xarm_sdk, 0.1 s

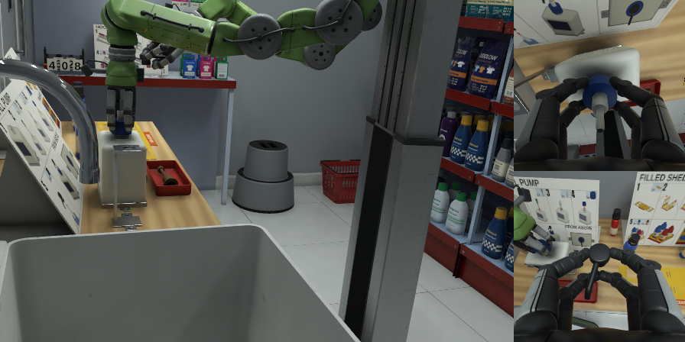R 569 -126 306, 74 18 -64, 24 -97 0, 23, tips 19 -19 146, 18 20 146, -18 5 141, -18 -5 141. L 628 93 181, 0 0 -100, -5 -100 0, 26, tips 20 21 146, 18 -21 146, -18 -20 146, -18 21 146. Base. Camera 538 1360 490, -18 -94 -31, -98 16 8
right.set_servo_cartesian([568.9, -126.2, 306.3, -180.0, -49.9, 13.9])
right.set_gripper_position(156)
right.move_thumb(18.6, -18.7, 146.3)
right.move_index(18.4, 20.4, 145.9)
right.move_middle(-18.4, 4.7, 140.8)
right.move_ring(-18.4, -4.6, 140.8)
left.set_servo_cartesian([627.9, 92.6, 181.3, -180.0, 0.0, -2.8])
left.set_gripper_position(179)
left.move_thumb(19.9, 21.0, 145.8)
left.move_index(18.4, -21.5, 145.5)
left.move_middle(-18.4, -19.7, 145.7)
left.move_ring(-18.4, 20.6, 145.8)
base.move(0.0, 0.0, 0.0)

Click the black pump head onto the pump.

right.set_servo_cartesian([568.7, -126.4, 306.4, -180.0, -49.9, 13.9])
right.set_gripper_position(56)
right.move_thumb(19.2, 18.0, 124.4)
right.move_index(20.4, -27.6, 114.9)
right.move_middle(-18.4, -25.8, 119.4)
right.move_ring(-18.4, 25.9, 119.4)
left.set_servo_cartesian([627.9, 92.4, 181.5, -179.9, 0.0, -2.7])
left.set_gripper_position(84)
left.move_thumb(18.9, 18.0, 144.8)
left.move_index(19.4, -15.5, 144.5)
left.move_middle(-17.4, -14.6, 144.7)
left.move_ring(-17.4, 15.6, 144.8)
base.move(0.0, -0.1, 0.0)
